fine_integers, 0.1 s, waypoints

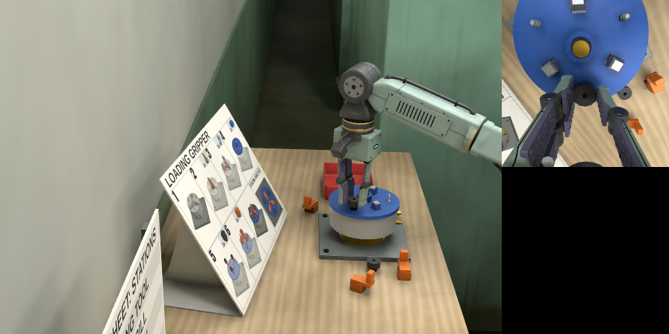R 604 331 989, -1 0 -100, -96 28 1, 26. Base. Camera 289 1679 1656, 34 -85 -40, -93 -38 0
60446,33096,98869,18825,-25038,-95,2594,0,0,0

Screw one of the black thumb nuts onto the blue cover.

60551,33087,98864,18921,-24995,-68,4014,48,1,-1
